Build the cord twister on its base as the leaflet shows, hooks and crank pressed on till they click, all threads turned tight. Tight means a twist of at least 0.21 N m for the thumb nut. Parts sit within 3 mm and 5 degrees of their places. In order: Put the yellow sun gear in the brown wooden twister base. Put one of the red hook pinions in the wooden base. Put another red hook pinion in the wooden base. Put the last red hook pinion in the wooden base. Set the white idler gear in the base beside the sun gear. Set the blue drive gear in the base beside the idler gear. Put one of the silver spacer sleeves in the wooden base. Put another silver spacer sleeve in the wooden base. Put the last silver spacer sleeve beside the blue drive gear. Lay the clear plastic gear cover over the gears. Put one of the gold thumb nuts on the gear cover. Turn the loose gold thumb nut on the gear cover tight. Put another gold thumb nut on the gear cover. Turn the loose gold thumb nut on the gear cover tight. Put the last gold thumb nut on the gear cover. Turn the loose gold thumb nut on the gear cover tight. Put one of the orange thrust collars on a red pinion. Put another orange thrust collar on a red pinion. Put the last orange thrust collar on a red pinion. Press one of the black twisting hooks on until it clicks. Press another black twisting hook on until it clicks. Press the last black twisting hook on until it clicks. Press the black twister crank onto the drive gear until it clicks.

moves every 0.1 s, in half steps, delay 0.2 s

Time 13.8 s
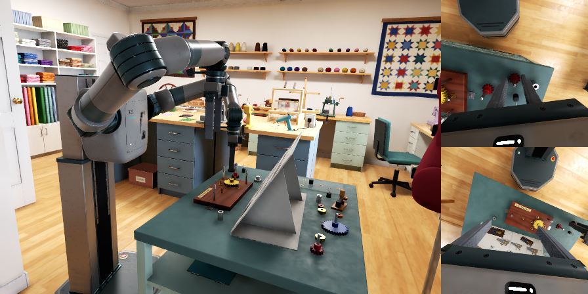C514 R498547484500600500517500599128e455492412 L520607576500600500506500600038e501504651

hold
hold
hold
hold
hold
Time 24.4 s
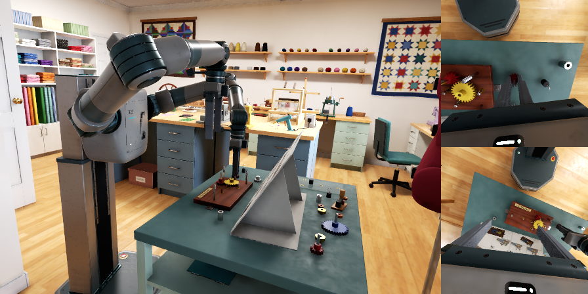C514 R498547484500600500517500599128e455492412 L524607555500600500524500597017e509505631

hold
L497482492
L497464483500504500500
L495452462500508500500
L494450441500512500500
L493454425500514500500e508480435
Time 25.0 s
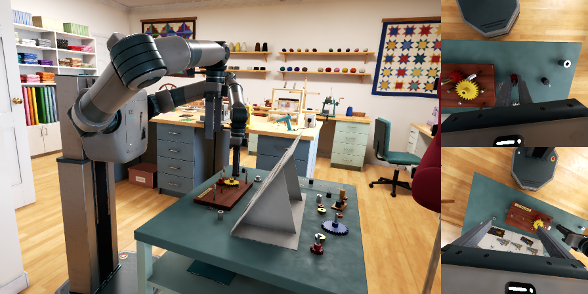C514 R498547484500600500517500599128e455492412 L524604553500600500525500597017e509504630

L494458419500516500500e508482430
L494470423498516499500e508490430
L494482432498514499500e508498439
L495496446498510499500
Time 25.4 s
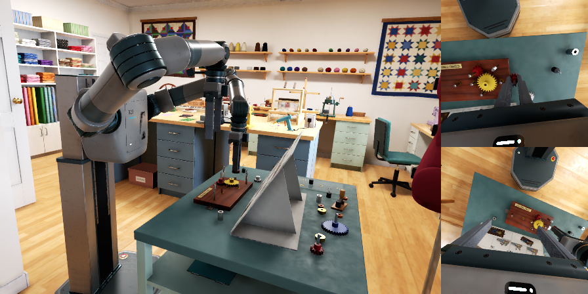C514 R498547484500600500517500599128e455492412 L523596540500600500533500594017e510500620

L495504462500508500500
L496506478
hold
L498498499498500499500
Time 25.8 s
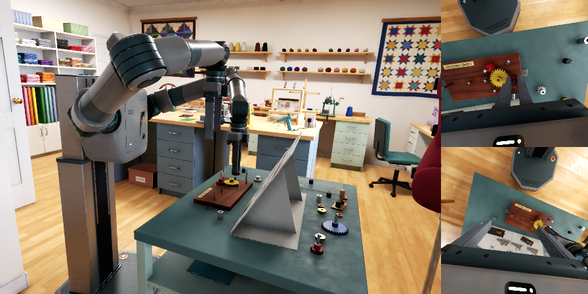C514 R498547484500600500517500599128e455492412 L523596530500600500539500592017e511499610

hold
hold
hold
hold
